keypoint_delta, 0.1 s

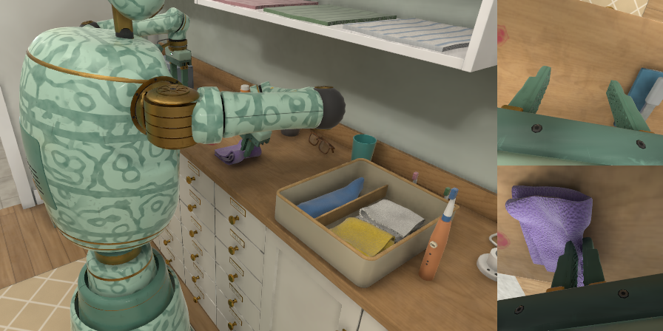R 7 557 1075, -21 95 25, 63 33 -71, 8. L -236 433 1359, 0 100 -1, -58 1 82, 70. Base. Camera 600, 2 49 87, 100 -3 0

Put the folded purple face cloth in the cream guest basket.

R499482500505504494500500500 L500500500 B500500500
